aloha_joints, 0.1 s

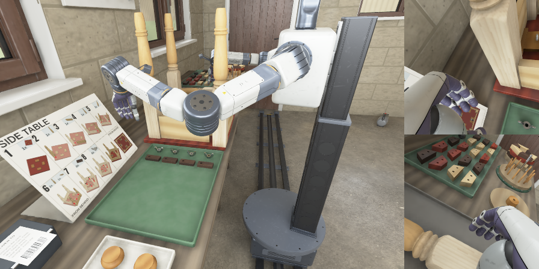R joints 58 52 -54 83 31 -89 102, 649 -459 882, 24 6 -97, 25 -97 0, 74, tips 15 2 124, 21 91 126, 4 91 125, -12 91 121, -27 92 108. L joints 60 56 -41 75 87 -81 -20, 606 384 952, -16 -9 -98, -83 55 9, 32, tips 15 -23 124, 21 -70 125, 4 -70 125, -12 -71 121, -28 -73 109. Torso joints 646. Base. Camera 16 981 1284, 39 -79 -47, -90 -43 -3
[1.052, 0.978, -0.715, 1.317, 1.527, -1.416, -0.342, 0.33, 0.015, -0.023, 0.124, 0.021, -0.070, 0.125, 0.004, -0.070, 0.125, -0.012, -0.071, 0.121, -0.028, -0.073, 0.109, 1.005, 0.914, -0.941, 1.452, 0.546, -1.561, 1.777, 0.77, 0.015, 0.002, 0.124, 0.021, 0.091, 0.126, 0.004, 0.091, 0.125, -0.012, 0.091, 0.121, -0.027, 0.092, 0.108, 0.646, 0.000, 0.000, 0.000]

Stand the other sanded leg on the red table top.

[1.052, 0.978, -0.715, 1.317, 1.527, -1.415, -0.342, 0.33, 0.015, -0.023, 0.124, 0.021, -0.070, 0.125, 0.004, -0.070, 0.125, -0.013, -0.072, 0.122, -0.028, -0.073, 0.109, 0.999, 0.907, -0.939, 1.441, 0.529, -1.562, 1.806, 0.77, 0.015, 0.002, 0.124, 0.021, 0.091, 0.126, 0.004, 0.091, 0.125, -0.012, 0.092, 0.121, -0.027, 0.094, 0.108, 0.646, 0.000, 0.000, 0.000]
